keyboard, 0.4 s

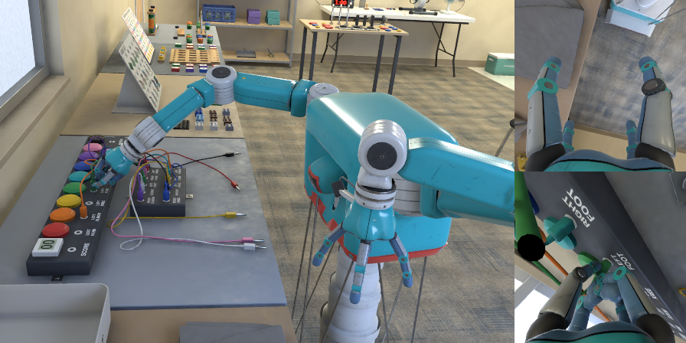R -415 662 1331, -70 70 -10, 20 6 -98, 7, tips 0 -8 126, -12 0 96, 0 13 122, 18 0 75. L 200 482 705, 0 100 0, 31 0 95, 126, tips 0 73 123, 73 0 123, 0 -73 123, -73 0 123. Base. Camera 1506, 3 41 91, 100 -6 0

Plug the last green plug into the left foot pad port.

R> r2 z19 thumb 0 -41 18 middle 0 29 12
